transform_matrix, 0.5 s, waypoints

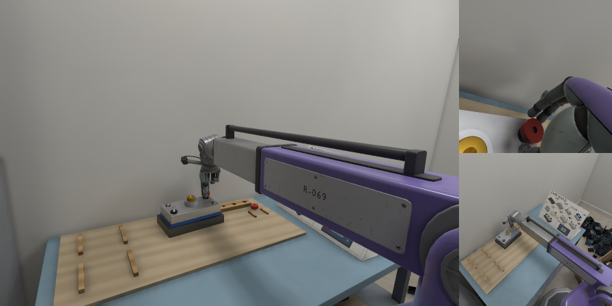R 836 138 106, -1 0 -100, 99 -17 -1, 36, tips 14 22 122, 24 72 123, 6 74 123, -9 29 70, -17 31 61. Base. Camera -63 308 473, 94 -27 -23, -27 -96 4
matrix: 0.168 0.986 -0.011 0.836 0.986 -0.168 -0.004 0.138 -0.006 -0.010 -1.000 0.106; gripper: 0.036; thumb: 0.014 0.022 0.122; index: 0.024 0.072 0.123; middle: 0.006 0.074 0.123; ring: -0.009 0.029 0.070; little: -0.017 0.031 0.061
base: 0.000 0.000 0.000

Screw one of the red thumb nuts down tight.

matrix: -0.781 0.625 0.000 0.837 0.625 0.781 0.000 0.137 0.000 -0.001 -1.000 0.107; gripper: 0.037; thumb: 0.015 0.022 0.122; index: 0.024 0.073 0.123; ring: -0.009 0.032 0.077; little: -0.018 0.032 0.070
